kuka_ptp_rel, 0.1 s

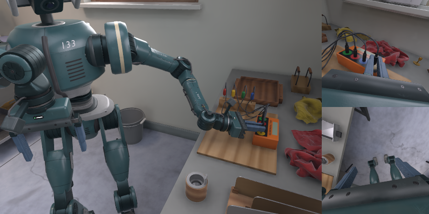R joints 112 10 -100 91 -68 84 -102, 415 27 260, 0 0 -100, 0 -100 0, 110. L joints -42 52 19 104 -31 -72 -74, 274 691 87, 27 95 -16, 96 -27 -1, 10. Torso joints 363. Base. Camera 846 190 598, -84 17 -52, 23 97 -4

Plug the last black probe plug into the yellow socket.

L: GRIP(0.4)
